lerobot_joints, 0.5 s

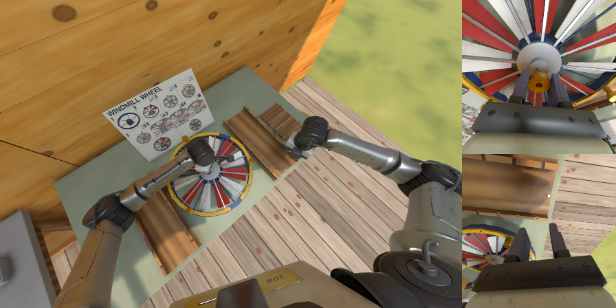R joints 28 62 -47 123 -119 91 99, 384 -322 193, 0 0 -100, -76 -66 -1, 37. L joints 46 19 -71 99 50 -96 135, 437 30 133, -1 -1 -100, -90 43 1, 35. Torso joints 485. Base. Head -15 69. Camera 214 -14 802, 35 -9 -93, -26 -97 0
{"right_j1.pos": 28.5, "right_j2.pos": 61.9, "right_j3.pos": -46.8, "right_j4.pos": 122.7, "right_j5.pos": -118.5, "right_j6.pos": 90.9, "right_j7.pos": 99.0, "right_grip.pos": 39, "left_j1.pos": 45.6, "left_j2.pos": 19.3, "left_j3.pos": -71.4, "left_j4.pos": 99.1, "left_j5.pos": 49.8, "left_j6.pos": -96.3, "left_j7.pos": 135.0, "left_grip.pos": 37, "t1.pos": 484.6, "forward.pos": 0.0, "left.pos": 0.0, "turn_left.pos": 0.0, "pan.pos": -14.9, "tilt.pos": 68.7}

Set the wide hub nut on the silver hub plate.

{"right_j1.pos": 28.5, "right_j2.pos": 61.9, "right_j3.pos": -46.8, "right_j4.pos": 122.7, "right_j5.pos": -118.5, "right_j6.pos": 90.9, "right_j7.pos": 99.0, "right_grip.pos": 39, "left_j1.pos": 44.1, "left_j2.pos": 19.2, "left_j3.pos": -72.2, "left_j4.pos": 97.2, "left_j5.pos": 47.8, "left_j6.pos": -93.7, "left_j7.pos": 134.0, "left_grip.pos": 27, "t1.pos": 484.6, "forward.pos": 0.0, "left.pos": 0.0, "turn_left.pos": 0.0, "pan.pos": -14.9, "tilt.pos": 68.6}
